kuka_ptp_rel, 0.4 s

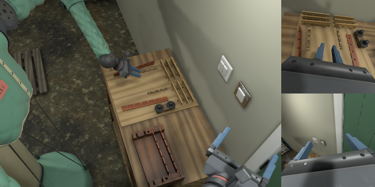R joints 44 32 -3 104 -100 66 -25, 878 -304 692, 65 75 -12, 76 -65 7, 110. L joints 35 73 -81 120 -13 -50 -81, 621 421 100, 80 5 -60, 6 -100 0, 26. Torso joints 891. Camera 612 -566 1285, 1 58 -81, 100 -2 0

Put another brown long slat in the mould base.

R: PTP_REL {A1 0.01, A2 -0.01, A3 0.00, A4 -0.08, A5 0.03, A6 0.00, A7 -0.05}
L: PTP_REL {A1 -3.21, A2 3.11, A3 1.86, A4 -1.65, A5 0.81, A6 -6.45, A7 9.23}
